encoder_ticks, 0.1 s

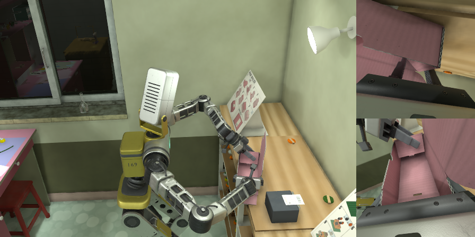R joints 77 55 -86 100 -49 38 -59, 491 -89 34, 21 86 -47, 97 -23 0, 110. L joints 96 33 -96 110 -132 66 -102, 544 53 63, 72 -20 -67, 21 98 -6, 45. Torso joints 316. Base. Camera 169 -1349 1121, -1 87 -50, 100 -2 -4
2923,2678,1073,3187,1490,2478,1378,110,3136,2428,955,3304,541,2796,889,45,316,0,0,2048

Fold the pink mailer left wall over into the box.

2923,2678,1074,3187,1491,2479,1377,110,3131,2411,934,3300,517,2818,887,45,316,0,0,2048
